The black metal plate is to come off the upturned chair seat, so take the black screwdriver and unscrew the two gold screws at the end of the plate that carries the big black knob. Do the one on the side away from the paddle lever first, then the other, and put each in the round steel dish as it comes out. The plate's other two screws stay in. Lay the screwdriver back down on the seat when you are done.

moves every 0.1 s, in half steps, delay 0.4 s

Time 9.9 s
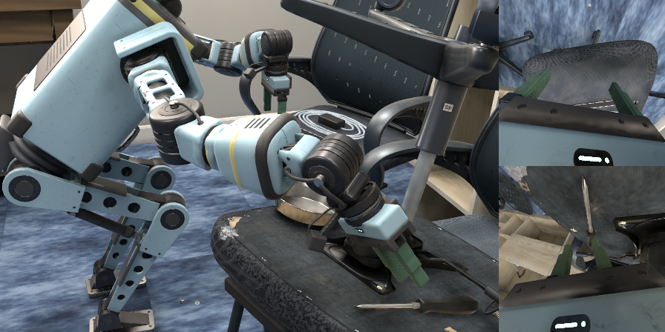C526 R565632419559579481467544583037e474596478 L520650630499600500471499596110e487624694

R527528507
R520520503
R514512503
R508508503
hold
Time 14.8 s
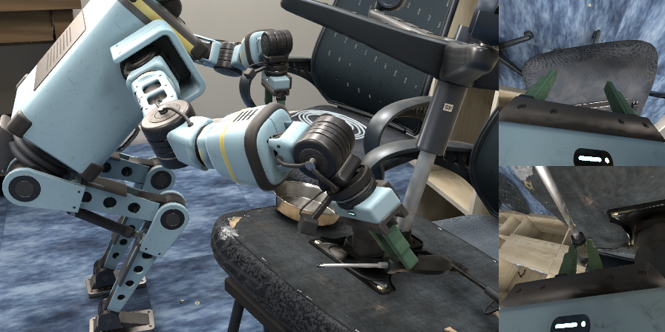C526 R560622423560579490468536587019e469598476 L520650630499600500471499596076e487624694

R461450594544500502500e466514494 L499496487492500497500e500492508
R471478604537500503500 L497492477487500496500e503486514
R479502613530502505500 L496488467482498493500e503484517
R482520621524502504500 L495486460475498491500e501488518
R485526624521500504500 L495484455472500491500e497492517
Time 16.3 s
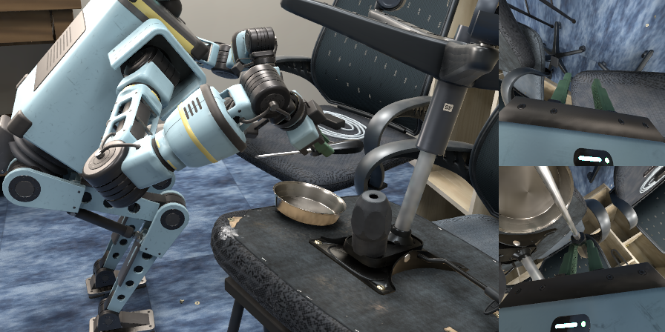C526 R541616508558567546476460588019e442618477 L518641605517585450473552581040e484629697

R490538622531496509500e513494499 L496480453470498490500
R492540623535494510500 L493480453470500490500
R490540622537492512500 L495482460473500490500
R490540619537492512500 L496484467477498491500
R493538607534492512500 L497488475483498494500
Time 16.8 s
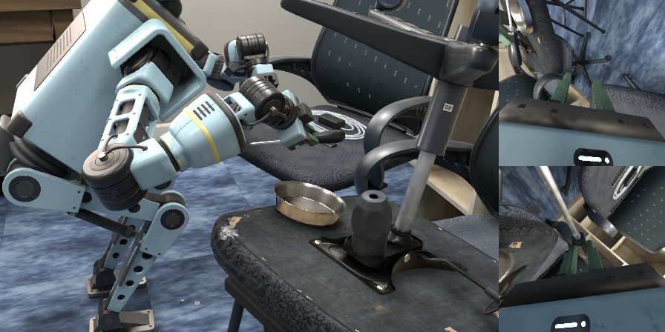C526 R538626541554558561479439576019e443619477 L516636592525566430478575563040e480638694

R494532590530492510500 L497492483489500497500
R495524564520494509500
R497516540513496504500
R497508520 L500500500
R499502507501500501500
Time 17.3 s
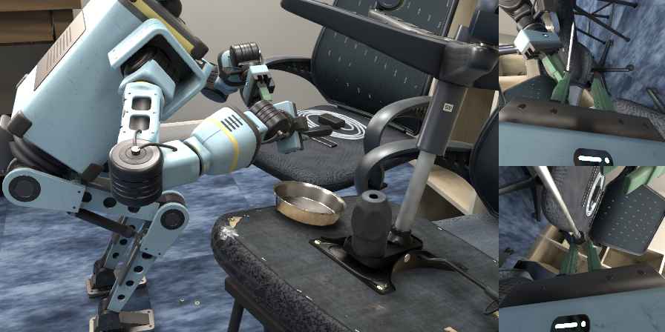C526 R537635569544542579481418554017e452616476 L515632584530551419483586548040e477644691

hold
hold
L504506490
L507512479
L512520466e503498477
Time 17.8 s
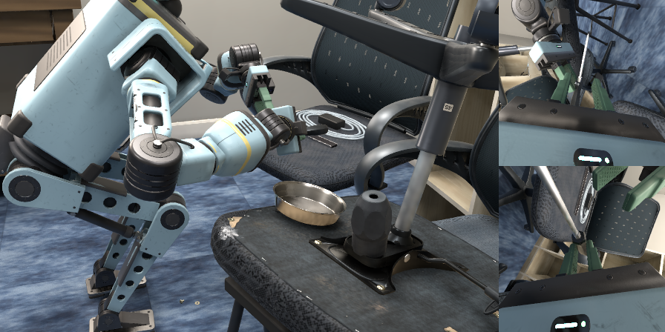C526 R536638577541538583483414547017e459613476 L515632583530550419483587547040e476645690

L516524459e505498470
L516526456e503502466
L514526461e502504467
R500500500 L512520469e500502475
L509514477
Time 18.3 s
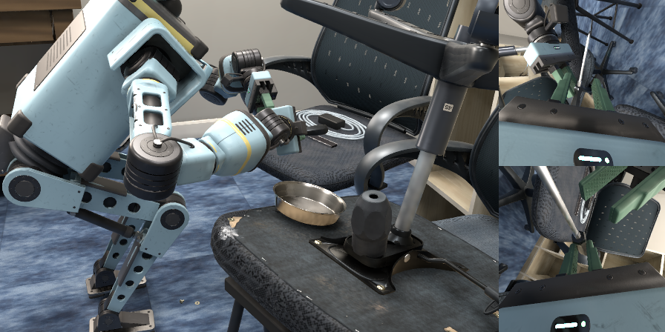C526 R536638577541538583483414547017e459613476 L518635576529550419483587547040e477645685

L504506487
hold
hold
L500500500500500500460
hold
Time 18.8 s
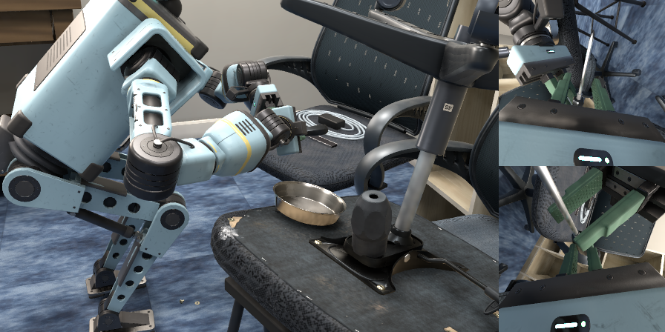C526 R536638577541538583483414547017e459613476 L520640569529550419483587547040e477645679

hold
hold
hold
R499502501501500501500 L500498500
hold
hold
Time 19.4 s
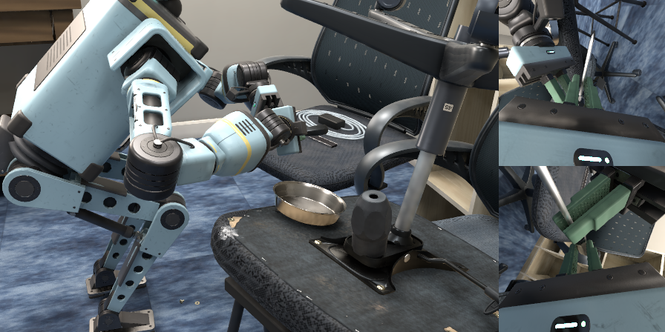C526 R536638576541537583483414547017e459614476 L520641569529550419483586547005e477645679

hold
R499502501499500501533
hold
hold
hold
hold
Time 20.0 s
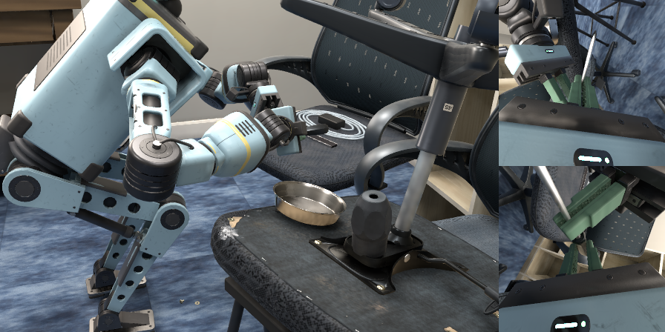C526 R536638576541537583483413547017e459614476 L520641569529550419482586547004e477645679

hold
R499498496
R496494490
R492490480
R486484469500498500500
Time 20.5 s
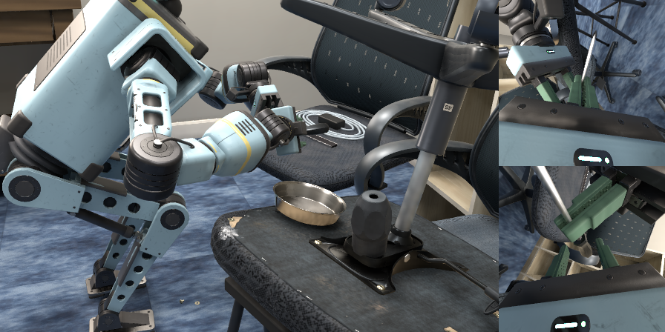C526 R536638577541538583484413547050e459613476 L520640569529550419483587547004e477645679

R486476460497498503500 L500500500501502496500
R492468458493498507500 L500500500503504492500
R503462458489496514500 L500500500506510483500
R513454459484496521500 L500498500510516473500
R522446462480494525500 L500498500514522463500
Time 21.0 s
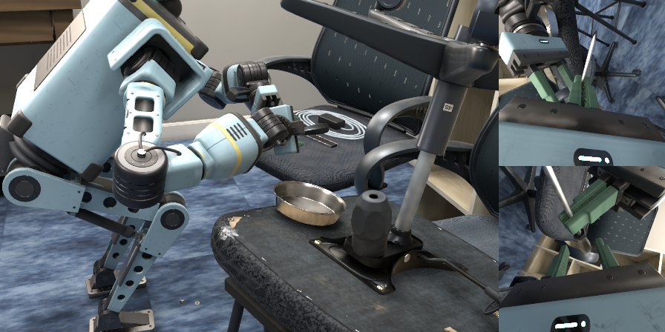C526 R533635571540538583484413547050e453618477 L520640569529550419483587547004e477645679

R526442466477492528500 L500500500516526456500
R527442468476494529500 L500500500517528452500e520466523
R524444468476494529500 L500500500517530452500
R512446472476492529500 L499500501517530452500
R496452479474492528500 L499500501517530452500
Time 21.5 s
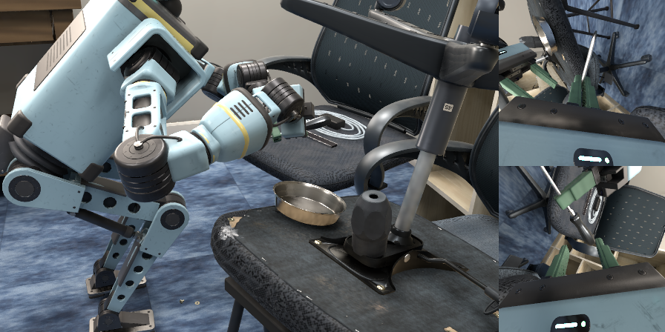C526 R537621559527558577498420560050e460610476 L520640569530550419516581556004e480641682

R479458484474494528500 L500498500517530452500
R459466490474494531500 L501498501517528452500
R452474494477494528500 L500500500517528452500e517458514
R453480498479494524500 L500500500517528452500
R462484498484496518500 L500500500516528456500
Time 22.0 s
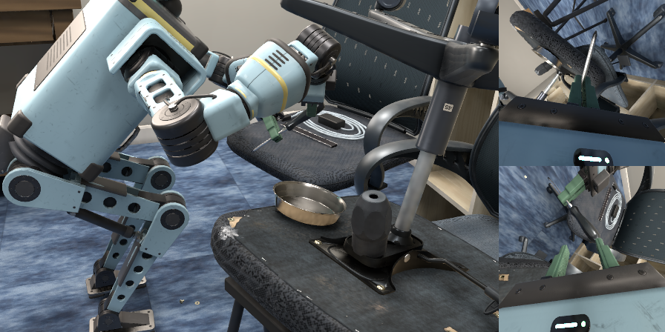C526 R538609552506577564512436576050e474597478 L520640569529550418560557556004e484633686

R472488500489496514500 L499500501516524462500
R483494500494498508500 L500500500512518469500
L500498500507512479500
L501500501504506487500
R500500500
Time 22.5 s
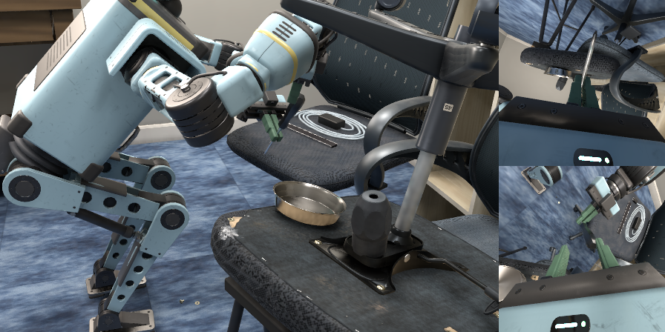C526 R527602551485586549521454586050e481589481 L520641569529550418590515541004e488623689

L500500500500502500500
hold
hold
hold
R500504506
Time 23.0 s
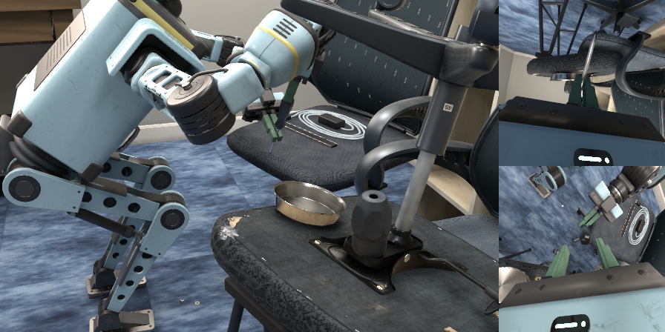C526 R526602551483586547522456587050e481588481 L520641569530550419594500534004e490618690

R498512513
R496524521
R494534525
R490546530
R490552532
R488554531
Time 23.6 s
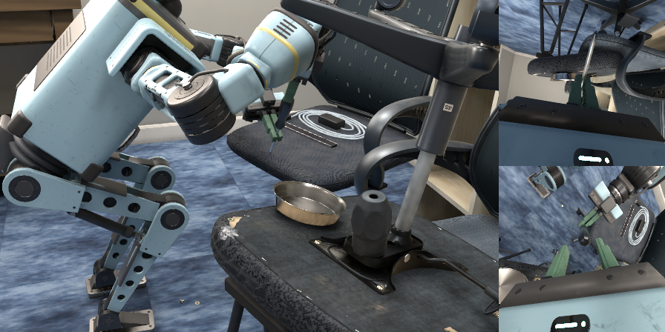C526 R526604553483586547522456587050e482588481 L520641569529550419594500534004e490618690

R490552527
R493540521500500500500
R494526514
R496512507
R499504501
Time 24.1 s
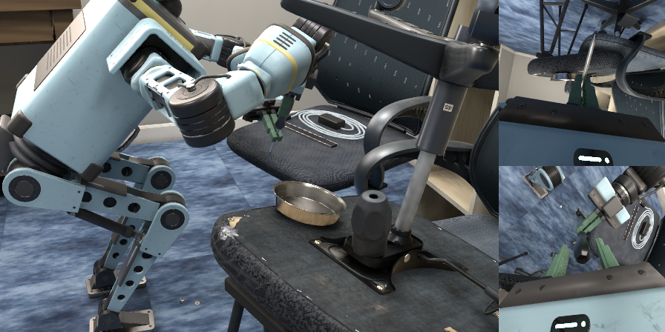C526 R523617561483586547522456587050e482590481 L520641569529550419594500534004e490618690

hold
hold
R501502501
R500506503
R499508504
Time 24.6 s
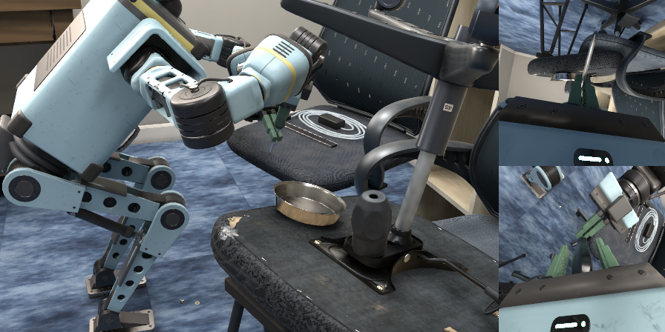C526 R522622564483587547522457587050e482590481 L520641569529550419594500534004e490618690

R497510506
R497510506
R497510506
R497510506
R499510507
R500500500
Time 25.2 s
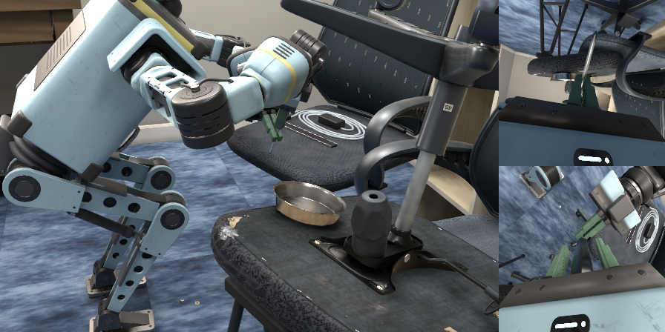C526 R522624565483587547522457587050e482590481 L520641569529550419594500534004e490618690

L500496497
hold
R500500500
hold
hold
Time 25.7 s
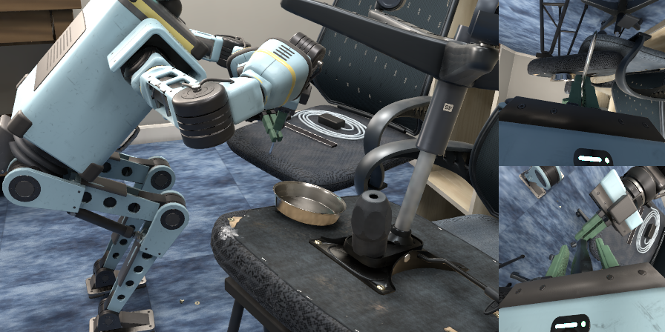C526 R521625566483587547522457587050e482590481 L520641569529550419594500534004e490618690

R500500500500500500460
R500500500500500500460
R500500500500500500460
R500500500500500500467
hold
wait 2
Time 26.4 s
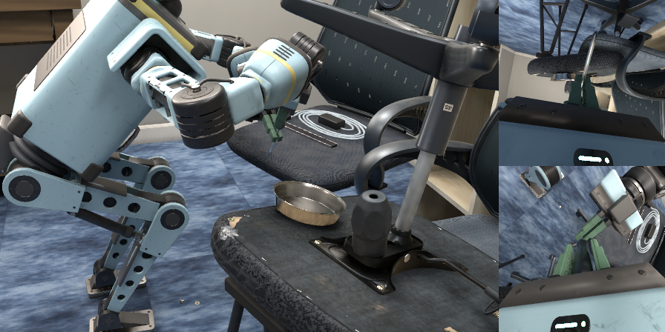C526 R521625565483587547522457588026e482590481 L520641569529550419594500534004e490618690

hold
R501500501500500500510
R501500501500500500504
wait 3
R504502499
R506502500500502497500
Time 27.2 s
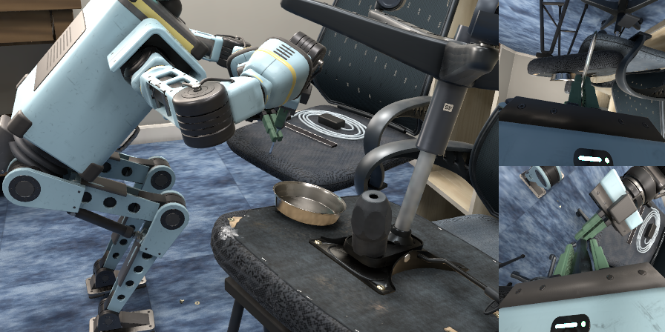C526 R522625566483587547522457588029e482590481 L520641569529550419594500534004e490618690

hold
R500500500
hold
L500500500
R500500500500500500470
hold
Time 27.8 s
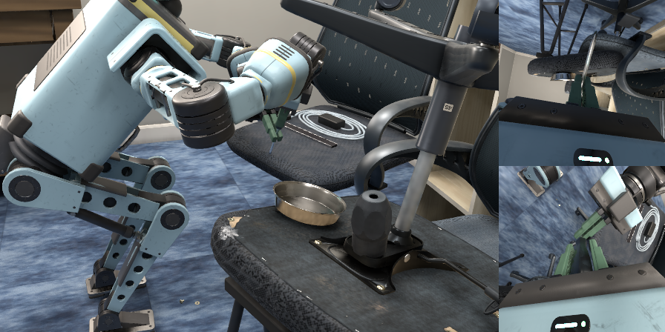C526 R522625566484587547522457587029e482590481 L520641569529550419594500534004e490618690

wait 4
L500500500500500500536
hold
hold
hold
R500500500
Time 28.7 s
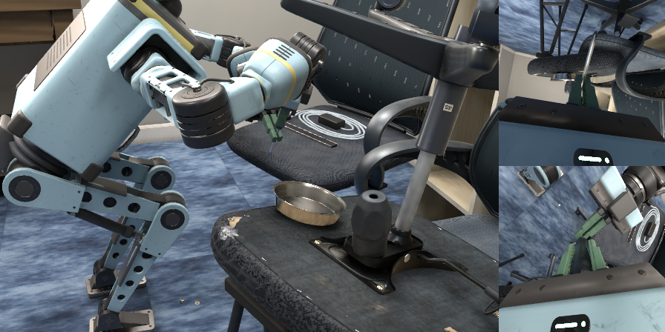C526 R522625566484587547522457587025e482590481 L520641569529550419594500534010e490618690

hold
L499498504
L496494510
R501498496 L493486521
R504496490 L488480531
R507488482499500501500 L486476537
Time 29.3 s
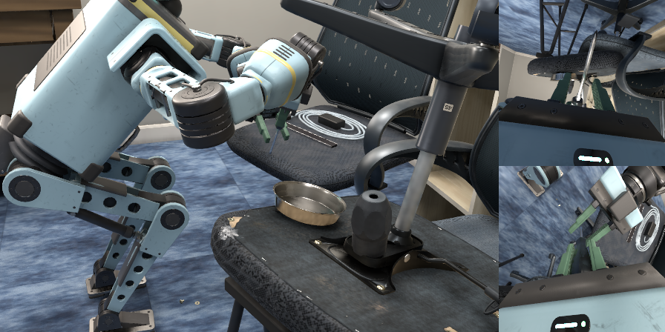C526 R522625566484587547522457587025e482590481 L520641569529550419594500534040e490618690

R510482470496502501500 L484476538
R513472456490506504500 L487480535
R515460441480512508500 L491486525
R518446429470518512500 L496492513
R519434422460526514500 L497496503
